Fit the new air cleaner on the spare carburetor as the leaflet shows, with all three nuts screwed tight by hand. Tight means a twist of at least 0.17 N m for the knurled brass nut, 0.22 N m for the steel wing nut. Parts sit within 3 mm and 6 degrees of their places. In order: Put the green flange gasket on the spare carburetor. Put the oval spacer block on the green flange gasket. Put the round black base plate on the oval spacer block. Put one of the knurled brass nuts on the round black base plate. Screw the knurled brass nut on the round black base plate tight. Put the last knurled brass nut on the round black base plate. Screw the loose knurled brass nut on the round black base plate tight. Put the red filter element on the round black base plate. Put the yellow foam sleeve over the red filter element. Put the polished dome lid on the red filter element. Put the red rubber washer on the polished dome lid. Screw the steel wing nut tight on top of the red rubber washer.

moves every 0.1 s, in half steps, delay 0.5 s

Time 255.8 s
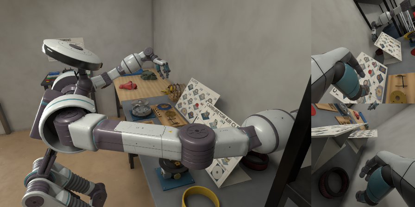C525 R644645444534591525468486594040t522527653i533588655m509588654e533599373 L519617622529593475430538561012t522465653i523419655m509446592e392624625

R500542500
R499516498
hold
hold
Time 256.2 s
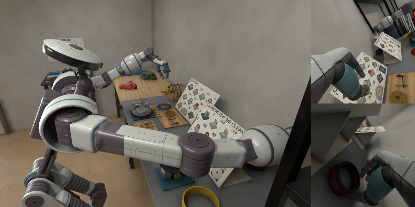C525 R645665444534591525468486594040t522527653i533588655m509588654e533608376 L519617622529593475430538561012t522465653i523419655m509446592e392624625

R498520497
R496540493
R497550495
R499544498
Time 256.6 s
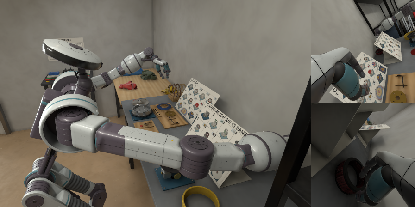C525 R645670444534590525468486594040t522527653i533588655m509588654e533611376 L519617622529593475430538561012t522465653i523419655m509446592e392624625

R500536500
R500528500500498500500
R498516501
hold
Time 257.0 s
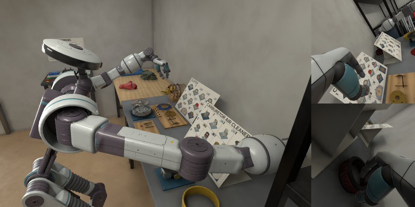C525 R644677443534591525468486594040t522527653i533588655m509588654e533614376 L519618622529593475430538561012t522465653i523419655m509446592e392624625

hold
Rt500502500i500499500m500499500
Rt500505500i500495500m500495500
Rt500505500
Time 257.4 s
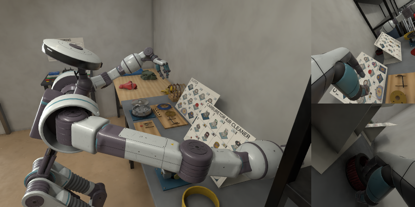C525 R644683444534591526467486593040t522527653i533588655m509588654e533617379 L519618622529593475430538561012t522465653i523419655m509446592e392624625

Rt500505500i500495500m500495500
Rt500504500i500495500m500495500
Rt500504500i500495500m500495500
Rt500504500i500495500m500495500
Rt499504500i500495500m500495500
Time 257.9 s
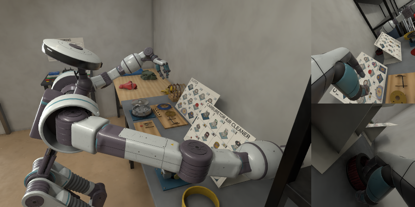C525 R644683443534591525467486593035t522530653i534586655m509585654e533617378 L519617622529593475430538561012t522465653i523419655m509446592e392624625

Rt499504500i500495500m500495500
Rt500505500i500495500m500495500
Rt500505500i500495500m500495500
Rt500505500i500495500m500498500
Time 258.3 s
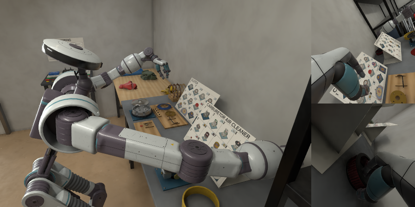C525 R644683443534591525467486593023t522535653i534579655m509579654e533617378 L519617622529593475430538561012t522465653i523419655m509446592e392624625

Rt500500499i500495500m500501500
hold
Rt501511497i499496498m500494498
Rt502521494i498492496m499489496
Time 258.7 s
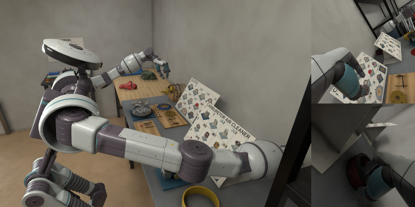C525 R644683443534591525467486593013t521540653i534573655m509574655e533617378 L519618622529593475430538561012t522465653i523419655m509446592e392624625

Rt502518495i499494497m499491497
R500498500t502519494i498492497m499491496
R500490500t502521493i498490496m499490495
R500480500t503523492i498489496m499489495
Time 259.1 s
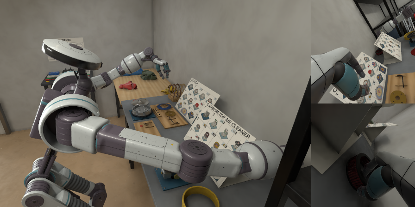C525 R644683444534591526467486593011t521540653i534570655m509574655e533617378 L519617622529593475430538561012t522465653i523419655m509446592e392624625

R500466500t503524491i498488495m499488494
R500456500
R498452501t503525491m499487494
R500456500
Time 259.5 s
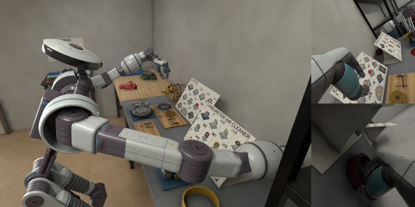C525 R644683443534591525467486593007t521543653i533570654m509572655e533617378 L519618622529593475430538561012t522465653i523419655m509446592e392624625

R500470500
R500490500
hold
hold
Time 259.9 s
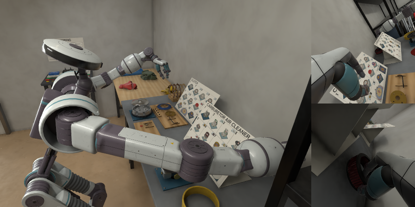C525 R644675443534591525467486593007t521544653i533570654m509572654e533613376 L519617622529593475430538561012t522465653i523419655m509446592e392624625

R498466501 L491502477500504500500
R495430503 L483506454500506500500
R493406504 L480506445500506500500
R491404505 L477506444500508500500
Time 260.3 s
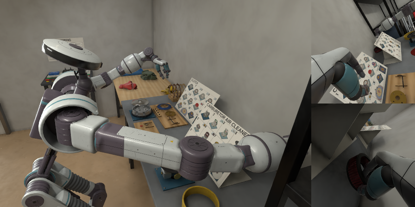C525 R644670443534591525467486593007t521544653i533570654m509572655e533611375 L519618622529593475430538561012t522465653i523419655m509446592e392624625

R496402505 L480508445500508500500
R498404504 L482508446500508500500
R496406505e497446499 L481508444500508500500
R496404505e498448504 L480508442498508501500
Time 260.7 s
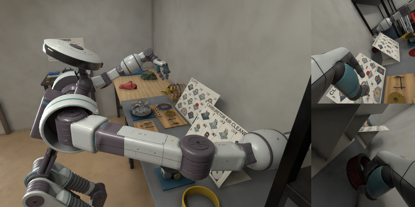C525 R644661444534591525467486593007t521544653i533570654m509572655e532605373 L517619616528593475432538563012t522465653i523419655m509446592e388625625

R493402504 L480506442498508501500e482496501
R493404504 L481508444498508501500
R491404505 L483508447500508500500
R482410508 L484508452500508500500
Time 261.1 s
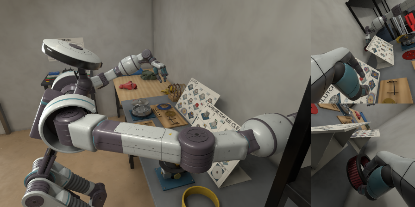C525 R642640445534591525467486593007t521544653i533570654m509572655e532595372 L513620603526593474436537567012t522465653i523419655m509446592e383625626

R458422511500498500500 L488504472
R434440510500494500500 L495500491
R417464509501492502500
R409484511503490501500
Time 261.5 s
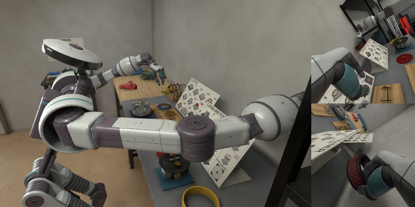C525 R641619446534590526467486593007t521544653i533570654m509572655e532585373 L508622591524593472439537570012t522465653i523419655m509446592e380625626

R407494510503490501500
R405496511501488502500e465500435
R403500508502488503500e465500439 L500500500
R402506502502488503500
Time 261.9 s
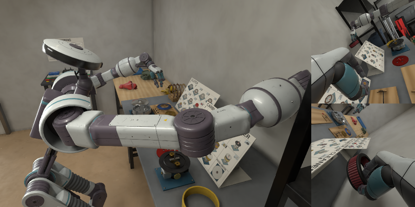C525 R630604448534591526464487593007t521544653i533570654m509572655e527580363 L507622586524593471441537572012t522465653i523419655m509446592e379625626

R406516490501484502500
R408524481501480502500
R413532474502476503500
R416534470502476503500
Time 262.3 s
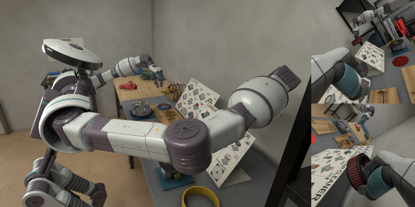C525 R610602450532590528458487590007t521544653i533570654m509572655e519580348 L507622586524593471441537572012t522465653i523419655m509446592e379625626

R416536468502478503500
R416536468502478503500e463516457
R418538467500476504500
R418538467499476503500
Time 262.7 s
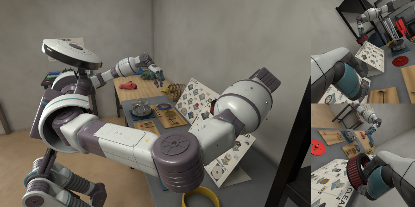C525 R589606448529590532448487584007t521544653i533570654m509572655e512584336 L507622586524593471441537572012t522465653i523419655m509446592e379625626

R422538465501478502500
R426538464501480502500
R432536463499482503500
R439534466500482504500
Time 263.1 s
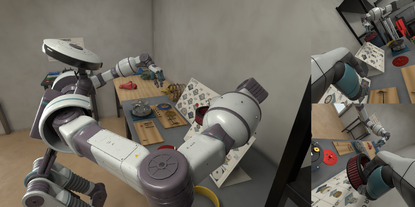C525 R571613441523590536435486575007t521544653i533570654m509572655e503589325 L507622586524593471441537572012t522465653i523419655m509446592e379625626

R441534467500482504500
R444534468499484503500
R449532467501486502500
R456528472501488502500t503524491m499486493
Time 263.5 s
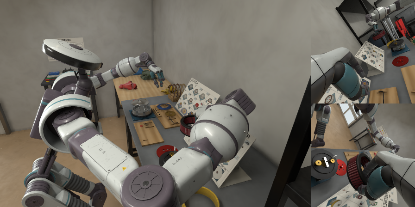C525 R555621434518590539424487564007t521544653i533570654m509572655e495593317 L507622586524593471441537572012t522465653i523419655m509446592e379625626

R474516483499492503500
hold
hold
hold
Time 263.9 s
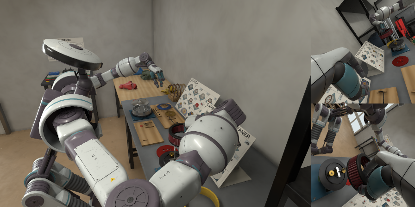C525 R542629427512590541417486555007t521544653i533570654m509572655e487597311 L507622586524593471441537572012t522465653i523419655m509446592e379625626

R500500500
hold
R497510499
R495530503502500499500
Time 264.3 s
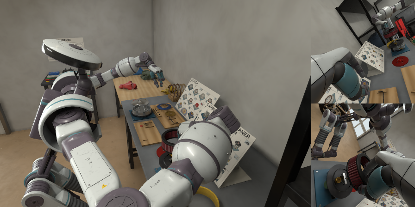C525 R537632424510590542415486551007t521544653i533570654m510572654e485597309 L507622586524593471441537572012t522465653i523419655m509446592e379625626

R494546506503500501500e494502494
R496550505503500501500
R497550502
R497550499
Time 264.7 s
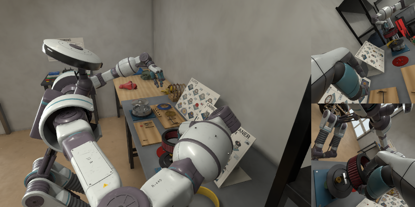C525 R537632424509591541415486551007t521544653i533570654m510572654e485597309 L507622586524593471441537572012t522465653i523419655m509446592e379625626

R499548498
R500542500
R500536500
R500526500
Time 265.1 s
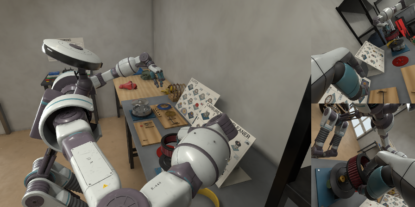C525 R536642425510590543415485550007t521544653i533570654m510572654e484599309 L507622586524593471441537572012t522465653i523419655m509446592e379625626

R498516501
hold
R500500500
hold
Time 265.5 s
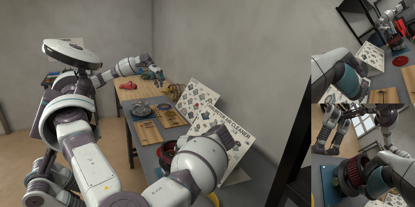C525 R536652425510590543415485550007t521544653i533570654m510572654e484600309 L507622586524593471441537572012t522465653i523419655m509446592e379625626

hold
R500504500
R501508502503500501500
R501508502
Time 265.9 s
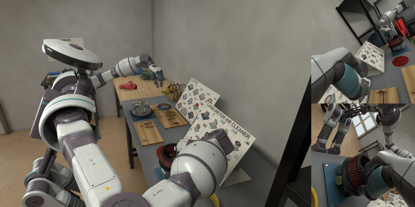C525 R536655425510590543415485550007t521544653i533570654m510572654e484601309 L507622586524593471441537572012t522465653i523419655m509446592e379625626

R500508500
R500508500
R500508500
hold
R500502500t504523492
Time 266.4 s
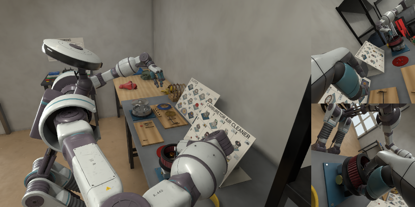C525 R536656425510589544415485550007t521544653i533570654m510572654e484601309 L507622586524593471441537572012t522465653i523419655m509446592e379625626

hold
hold
Rt502512496i499494498m499492496
Rt499500500i500500501m500499500
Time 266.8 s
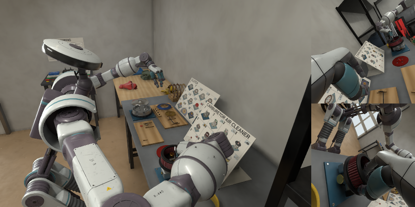C525 R536658425510589544415485550007t521544653i533570654m510572654e484602309 L507622586524593471441537572012t522465653i523419655m509446592e379625626

Rt500499500i500501500m500501500
hold
Rt500500499i500501499m500501499
Rt500499500
Rt500495500i500505500m500505500
Rt501494500i500508500m499507500
Ri500507500m499506500
Rt500499500i500503500m499502500
R500492500
R502480499m500499500
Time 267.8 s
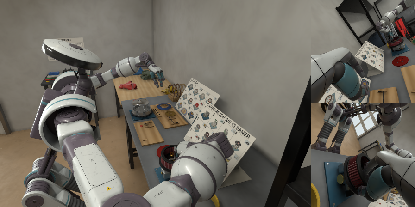C525 R537658425509589544415484550013t521540653i534573654m510575654e484602309 L507622586524593471441537572012t522465653i523419655m509446592e379625626

R502470499
R502468499
R502464499
R502456499
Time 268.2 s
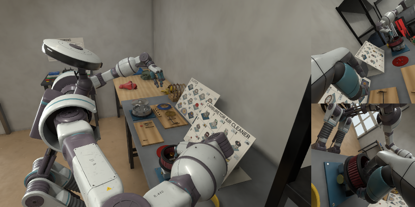C525 R536657425509589544415484550023t521536653i534579654m509580654e484602309 L507622586524593471441537572012t522465653i523419655m509446592e379625626

R507446492
R512440481
R515442475e496486498
R516452472e499486498
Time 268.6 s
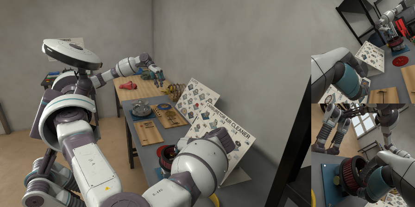C525 R537650425510589544415484550022t521537653i533579654m509580654e484601309 L507622586524593471441537572012t522465653i523419655m509446592e379625626

R513468479
R507486489
hold
hold
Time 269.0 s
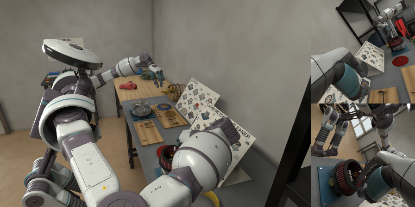C525 R539638421510589544415485550022t521537653i533579654m509580654e483598308 L507622586524593471441537572012t522465653i523419655m509446592e379625626

hold
Rt500497501i500505501m500501500
Rt500479503i501526500m500514501
Rt498453498i500555492m500542497
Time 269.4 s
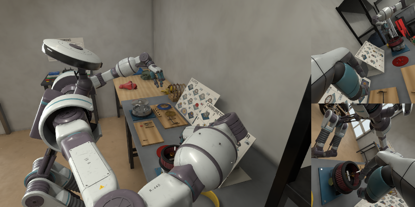C525 R541633418509589544415484550022t521537653i533579654m509580654e483597308 L507622586524593471441537572012t522465653i523419655m509446592e379625626

Rt499437487i499568480m498563487
Rt498443479i496548481m497563478
Rt501464480i496523487m497539481
Rt502482486i497511491
Ri499507494m499506495
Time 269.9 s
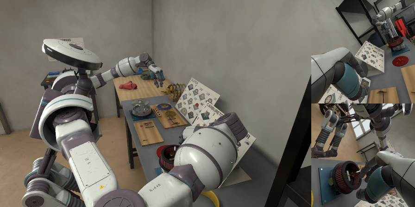C525 R541634418509589544415484550064t521516656i534606654m509596655e483597308 L507622586524593471441537572012t522465653i523419655m509446592e379625626

Rt501497497
Rt500499498
R501500497498500501500t500501500i500499501m500500501
R505502476488498503500m500499501
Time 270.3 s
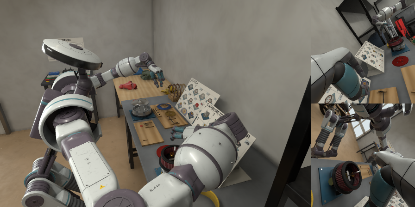C525 R541634418509589544415484550119t520458634i530655635m506657634e483597308 L507622586524593471441537572012t522465653i523419655m509446592e379625626

R512504454474496503500
R516506440466494506500t500501501
R518508436463492508500t500505503i500497502m500498501
R518512439460492507500t500503502i500498503m500497503
R516520444460494507500t500503502i500498501m500498501
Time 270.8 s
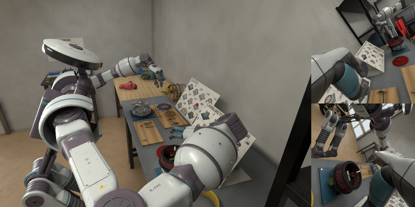C525 R541634417509590542415485550119t521456630i530659631m506660632e483597308 L507622586524593471441537572012t522465653i523419655m509446592e379625626

R511536452468496505500t500508505i500494503m500496502e519494512
R510552457479496503500t500501501i500498502m500499502e504500502
R507570468489498502500t500503502i500498502m500499501e500508500
R504584479t500506504i500495503m500497501
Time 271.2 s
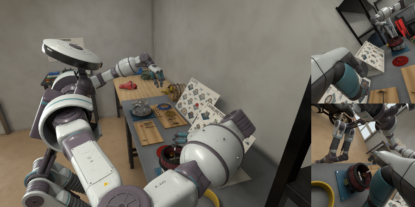C525 R544636404503598520413493549119t522459632i530657633m506658633e488596311 L507622586524593471441537572012t522465653i523419655m509446592e379625626

R504590486t500498499i500501500m500500501
R504588491
R502580492i500504498m500502500
R500570493
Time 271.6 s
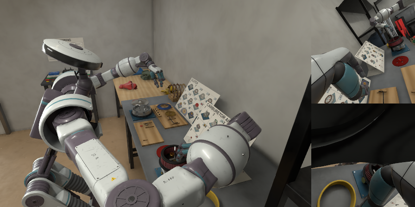C525 R546645393500600501411499546119t522463635i530654636m506655636e490597313 L507623586524593471441537572012t522465653i523419655m509446592e379625626

R500544496
hold
hold
R500498500
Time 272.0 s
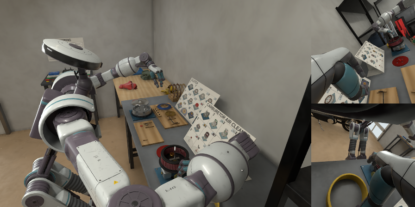C525 R547664390499600500412499547119t521463635i530654636m506655637e489601312 L507622586524593471441537572012t522465653i523419655m509446592e379625626

R500502500
R501518497
R500538493
R500546496
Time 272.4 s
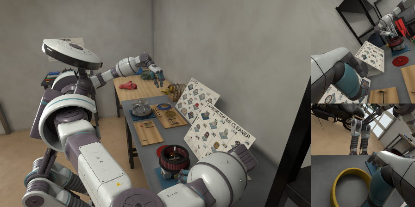C525 R547672389500600500412500547119t521461635i530655635m506655636e489602312 L507622586524593471441537572012t522465653i523419655m509446592e379625626

R499544498e504502502
R500534500
R501524502
R500514500
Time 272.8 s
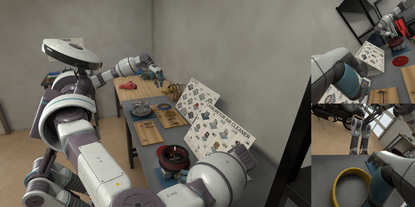C525 R547675389500600500412500547119t521461634i530655635m506656636e490603312 L507622586524593471441537572012t522465653i523419655m509446592e379625626

hold
hold
Ri500499501m500498501
Ri500496504m500495504
